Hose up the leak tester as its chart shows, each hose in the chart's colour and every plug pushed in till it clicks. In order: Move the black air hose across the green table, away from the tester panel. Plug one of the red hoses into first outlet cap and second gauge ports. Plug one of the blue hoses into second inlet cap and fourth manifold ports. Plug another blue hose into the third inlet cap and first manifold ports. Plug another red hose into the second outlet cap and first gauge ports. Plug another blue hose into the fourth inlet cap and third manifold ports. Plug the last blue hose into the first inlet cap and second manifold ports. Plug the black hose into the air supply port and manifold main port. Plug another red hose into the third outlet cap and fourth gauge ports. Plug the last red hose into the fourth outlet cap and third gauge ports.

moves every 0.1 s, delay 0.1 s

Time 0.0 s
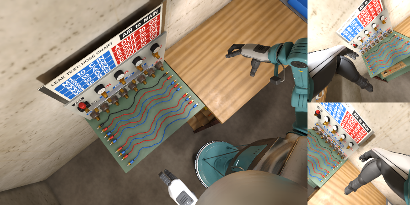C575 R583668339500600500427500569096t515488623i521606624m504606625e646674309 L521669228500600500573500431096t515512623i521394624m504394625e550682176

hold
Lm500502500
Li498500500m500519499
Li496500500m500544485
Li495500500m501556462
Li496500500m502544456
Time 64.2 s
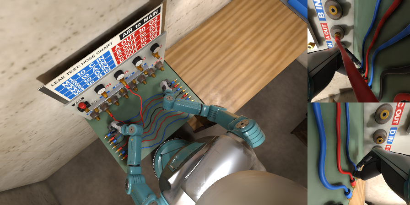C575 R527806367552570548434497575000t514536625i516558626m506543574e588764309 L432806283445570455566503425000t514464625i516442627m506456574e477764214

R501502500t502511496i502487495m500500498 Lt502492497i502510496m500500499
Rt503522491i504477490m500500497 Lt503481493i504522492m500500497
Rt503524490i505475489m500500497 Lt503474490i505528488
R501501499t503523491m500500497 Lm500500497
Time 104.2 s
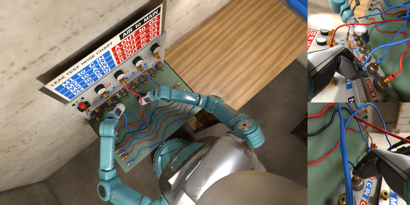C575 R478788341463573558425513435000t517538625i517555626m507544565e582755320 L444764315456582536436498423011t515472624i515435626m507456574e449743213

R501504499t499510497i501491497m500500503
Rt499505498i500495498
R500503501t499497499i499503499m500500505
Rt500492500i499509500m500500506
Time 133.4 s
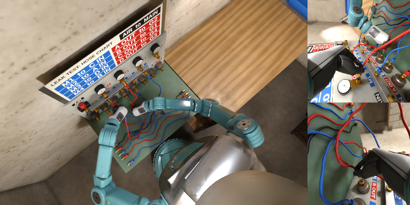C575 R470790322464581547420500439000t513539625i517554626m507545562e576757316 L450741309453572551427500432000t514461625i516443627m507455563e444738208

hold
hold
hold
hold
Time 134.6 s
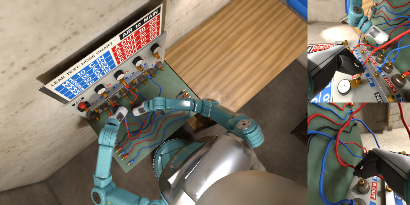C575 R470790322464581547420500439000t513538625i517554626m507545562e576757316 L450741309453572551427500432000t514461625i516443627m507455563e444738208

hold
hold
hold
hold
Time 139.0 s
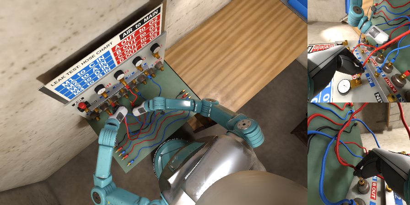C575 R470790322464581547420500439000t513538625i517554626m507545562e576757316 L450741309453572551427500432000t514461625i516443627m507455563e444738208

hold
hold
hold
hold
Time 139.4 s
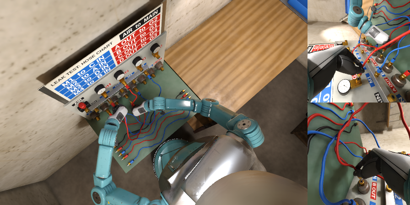C575 R470790322464581547420500439000t513538625i517554626m507545562e576757316 L450741309453572551427500432000t514461625i516443627m507455563e444738208

hold
hold
hold
hold
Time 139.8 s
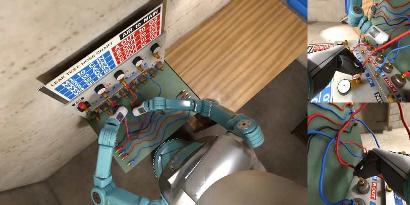C575 R470790322464581547420500439000t513538625i517554626m507545562e576757316 L450741309453572551427500432000t514461625i516443627m507455563e444738208

hold
hold
hold
hold
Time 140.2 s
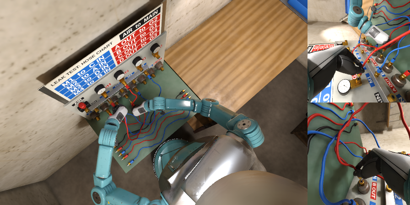C575 R470790322464581547420500439000t513538625i517554626m507545562e576757316 L450741309453572551427500432000t514461625i516443627m507455563e444738208

hold
hold
hold
hold
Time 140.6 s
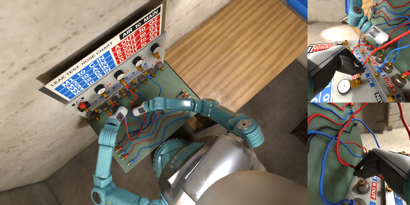C575 R470790322464581547420500439000t513538625i517554626m507545562e576757316 L450741309453572551427500432000t514461625i516443627m507455563e444738208

hold
hold
hold
hold
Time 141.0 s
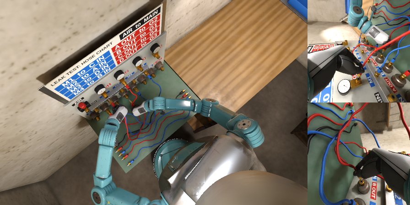C575 R470790322464581547420500439000t513538625i517554626m507545562e576757316 L450741309453572551427500432000t514461625i516443627m507455563e444738208

hold
R498502502 L498501502
R497503505 L496502503
R496504506 L496503504
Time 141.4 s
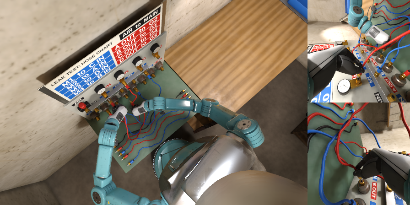C575 R470791322464581547420500439000t513538625i517554626m507545562e576757316 L449741310453572551427500432000t514461625i516443627m507455563e444738208

R496503506 L496503504
R496502505 L497501504
R497500504 L497500503
R497500503 L497500503
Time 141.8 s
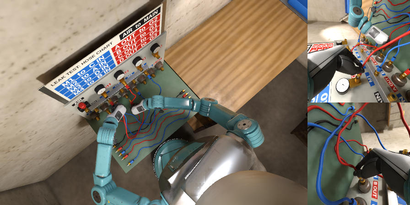C575 R468792325464581547420500439000t513538625i517554626m507545562e574756316 L447742311453572551427500432000t514461625i516443627m507455563e444738209

R497499503 L497499503
R497497502 L498497502
R498495502 L498496501
R499495501 L498495500
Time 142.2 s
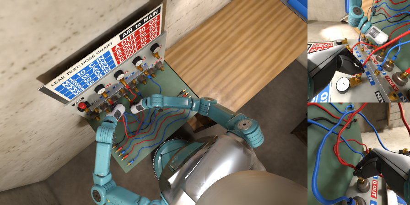C575 R467791326464581547420500439000t513538625i517554626m507545562e573755317 L446741312453572551427500432000t514461625i516443627m507455563e444737210

R499497501 L498494500
hold
Rt503515495i501484494
Rt503518494i502482493 Lt502483494i502517494
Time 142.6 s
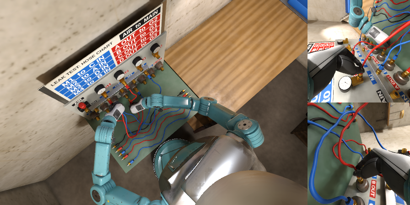C575 R467790326464581547420500439000t513538625i517554626m507545562e572755317 L446740312453572551427500432000t514461625i516443627m507455563e444736211

Rt504520493i503480492 Lt502484494i502516494
Rt505522492i504478491 Lt503482493i503518493
Rt505524491i504476490 Lt504480493i504521492
Rt503517494i501482493 Lt503478492i504522491
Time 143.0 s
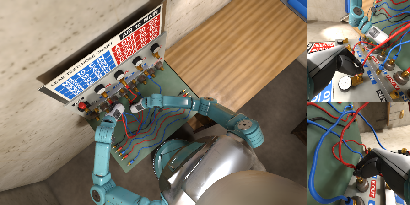C575 R467790326464581547420500439000t513538625i518554626m507545562e572755317 L446740312453572551427500432000t514461625i516444627m507455563e444736211

Rt504519493i502481492 Lt503480493i503520492
Rt504522492i503479491 Lt503478492i504522491
Rt505524491i504477490 Lt503482493i503518493
Rt505525490i504475489 Lt503483494i503517494
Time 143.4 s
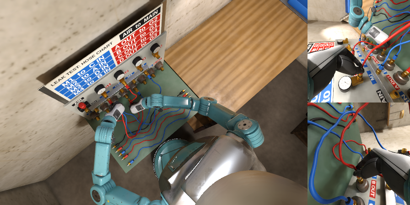C575 R467790326464581547420500439000t512538625i517554626m507545562e572755317 L446740312453572551427500432000t514461625i516443627m507455563e444736211

Rt505528488i505472487 L499500501t504479492i504521492
R499501502t505530487i505470485 L498500502t504474490i505526489
R498501504t505531486i505470485 L497500504t505471488i506529487
R496500506 L495501505t505469486i506531485
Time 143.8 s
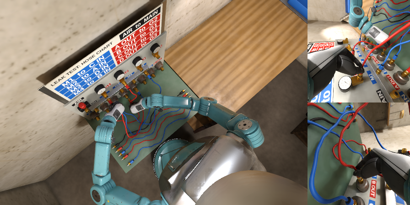C575 R467790326464581547420500439000t513538625i517553626m507545562e572755317 L446740312453572551427500432000t514461625i516444627m507455563e444736211

R495500507500500500500 L494501506
R494500508 L493501507
R495501507 L492501508
R496500506 L495500506
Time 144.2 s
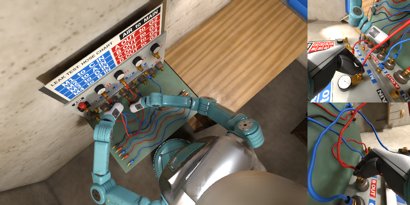C575 R466790327465581546421500439000t513538625i517553626m507545562e571754317 L444740313453572551426500432000t514461625i516444627m507455563e444736212

hold
hold
hold
hold
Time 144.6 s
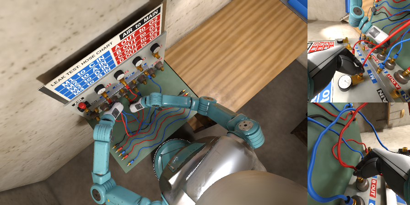C575 R466790327465581546421500439000t513538625i517553626m507545562e571753318 L444740313453572551426500432000t514461625i517444627m507455563e444735212

R495500509t506535483i506466481 L498500502
R493499512t507538481i507464479 L500499499t503478491i503522490m500501503
R491497515t507538480i507463478 L501500500t502496497i501505497m500501506
R490496518 Lt501509499i498492499m500501510
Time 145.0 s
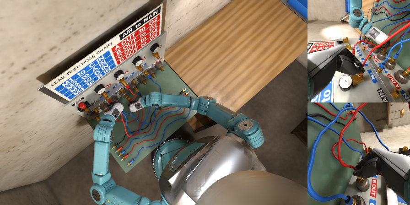C575 R465790328465582546421500439000t513538625i517553626m507545562e570753318 L445739313452572551427500432000t515461625i518444627m507456564e443735212

R491497519 L502502499499502499500t500511499i498490499m500500509
R490496521 L503502499499504499500t500512500i497489499
R490495520 Lt500506500i499494500
Li499499500
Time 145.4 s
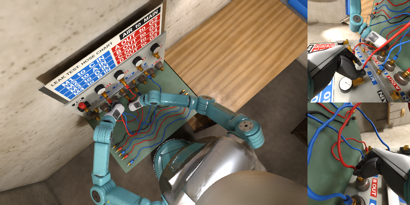C575 R464790329466583544421500439000t514539625i518553626m507545562e568752318 L446739312455572552424500435011t515472624i515434625m507456574e443735211

R498502502500500500500
hold
hold
L499500500500499500500
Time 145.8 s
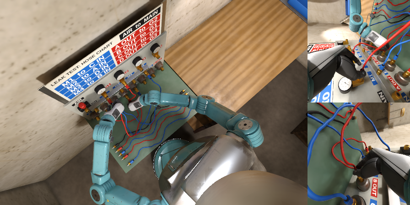C575 R464791329466583544421500439000t515539625i517554626m507545562e569752318 L446740313455573552424500435012t515472624i515434625m507456574e443735211

L499500500
hold
R499500502 L499501501t500495500i500505500
R501499499502500501500 L498502501
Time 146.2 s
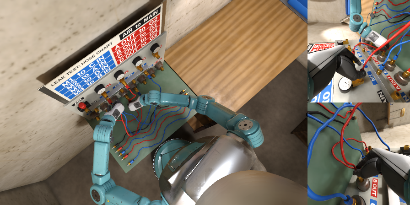C575 R464791329466583544421500439000t515539625i517554626m507545562e569752318 L446739313454573552425500434012t515472624i515434625m507456574e443735211

R503499497502500502500 L497502501499501499500i501505500
R503499496 L498501501t500496500i501506500
R502499497t504533483i506466481m500500501 L499500501500500500500t500496500i501505500
R501500499t502516493i503483492m500499505 Li500505500
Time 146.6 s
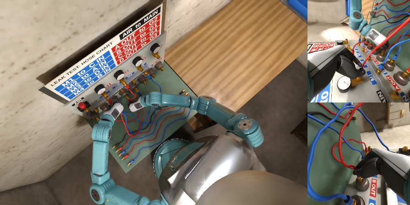C575 R465790328464581546421500439000t515540625i517553626m507545562e571753318 L445740313455573551424500434002t515466624i516442626m507456574e443735212

R500500499t500496499i499504499m500499506 Lt500496500i501506500
Rt500489500i498511499m500498509 Lt500496500i500501500
R500499499t502488500i499512499m500498505 L500500501t500495499i501507498
Rt501490500i499512499m500498504 L499500503t502480493i504521491m500500498
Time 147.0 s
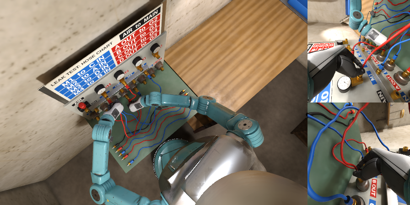C575 R465790328464581546421500439005t515532624i516561625m507543571e571753318 L445740313455573551425500434000t515464625i516444626m507456574e443735212

Rt500496500i499509499m499500502 L497500505t504469485i507533483m500500497
Ri499506500 L493500508t504467484i507534482
Rt500501500 L488500510t503471486i506530484m500500497
Rm500501501 L485500512t503469486i506531484m500500497
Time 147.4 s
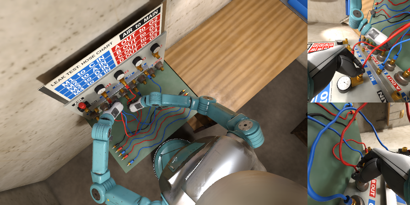C575 R465790328464581546421500439013t515528624i515569624m506543573e571753318 L445740314456574551424500435000t516463625i516446626m507456571e443735213

Ri500500501m500501501 L482501514t503468485i506532483m500500497
Ri500499501 L479502516t503467484i506533482m500500497
Ri500497501 L480504514i506532482m500500497
Ri500497500 Lt502472488i505528486m500500497
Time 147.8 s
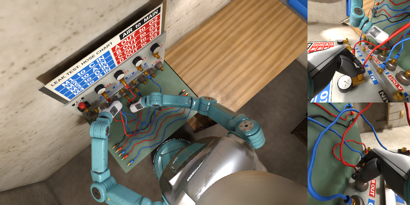C575 R466789327464581546421500439013t515528624i515569625m506543574e571753318 L444739316457574551424500435000t517463625i517447626m507456568e443734215

Ri500497500 Lt501477491i504523490
Ri500497500 L495504505500500500500t500482493i502518492
Lt499487496i502513495m500500501
Lt499488496i501512495m500500502
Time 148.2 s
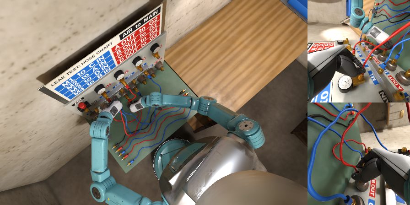C575 R465790328464581546421500439011t515528624i515565625m506543574e571753318 L444739316458575551423501436000t520464625i521447626m507456565e443733215

L495504504t496486496i497513495m500500503
L495504505500500500500t497486496i500514495
L495503505t498485495
L495503504t498489497i501509497
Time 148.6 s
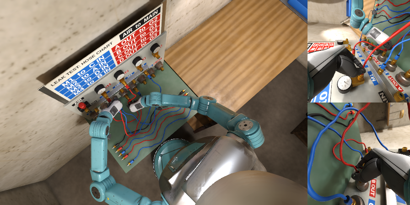C575 R465790328464581546421500439010t515528624i515564625m506543574e571753318 L444739316458575551423501436000t518464625i517447626m507456568e443733215

L495502503t498488496i501510496m500500501
L496502502t499487496i502511496
Ri500501500 L497502502i502513495
L497502501t499485495i502514495
